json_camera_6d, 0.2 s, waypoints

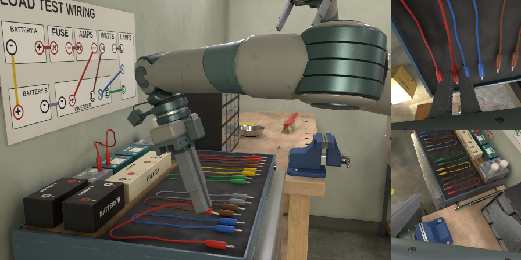R 347 -358 1323, -45 84 -28, -69 -13 71, 128. L 13 139 729, 32 95 7, 35 -19 92, 11. Base. Camera 344, -1 -98 -20
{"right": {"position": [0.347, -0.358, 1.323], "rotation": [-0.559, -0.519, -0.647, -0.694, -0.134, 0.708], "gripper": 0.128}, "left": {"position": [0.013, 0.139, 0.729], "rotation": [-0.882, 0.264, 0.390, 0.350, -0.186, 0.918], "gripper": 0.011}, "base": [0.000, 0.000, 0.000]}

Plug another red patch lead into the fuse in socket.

{"right": {"position": [0.347, -0.358, 1.323], "rotation": [-0.559, -0.519, -0.647, -0.694, -0.135, 0.708], "gripper": 0.128}, "left": {"position": [-0.032, 0.109, 0.753], "rotation": [-0.915, -0.010, 0.403, 0.398, -0.185, 0.899], "gripper": 0.000}, "base": [0.000, 0.000, 0.000]}
